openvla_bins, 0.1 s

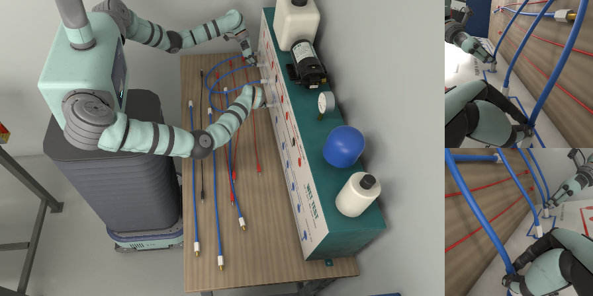R 174 -177 1256, 54 43 72, -10 -82 56, 0, tips 14 32 104, 14 50 106, 5 38 53. L 144 -388 1395, 54 44 72, -8 -82 56, 0, tips 12 -36 103, 14 -49 105, 6 -37 58. Base. Camera 1011, 0 -57 -82

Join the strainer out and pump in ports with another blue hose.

128 128 128 128 128 128 2 128 126 128 128 130 128 128 128 128 128 128 128 128 128 128 14 128 133 128 128 124 128 128 128 129 128 128 128
